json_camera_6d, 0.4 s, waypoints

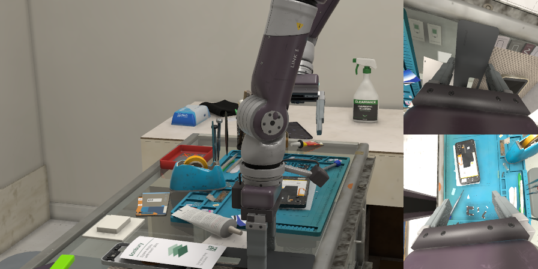R 208 -15 1493, -9 93 -35, -98 -2 20, 94. L 97 191 1080, 2 97 26, -26 25 -93, 72. Base. Camera 486, -3 -96 -26
{"right": {"position": [0.208, -0.015, 1.493], "rotation": [-0.177, -0.364, -0.915, -0.980, -0.023, 0.198], "gripper": 0.094}, "left": {"position": [0.097, 0.191, 1.080], "rotation": [0.964, 0.049, -0.261, -0.265, 0.251, -0.931], "gripper": 0.072}, "base": [0.000, 0.000, 0.000]}

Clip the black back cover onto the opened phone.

{"right": {"position": [0.208, -0.016, 1.493], "rotation": [-0.171, -0.364, -0.915, -0.981, -0.026, 0.194], "gripper": 0.094}, "left": {"position": [0.108, 0.188, 1.076], "rotation": [0.962, 0.056, -0.267, -0.272, 0.248, -0.930], "gripper": 0.066}, "base": [0.000, 0.000, 0.000]}
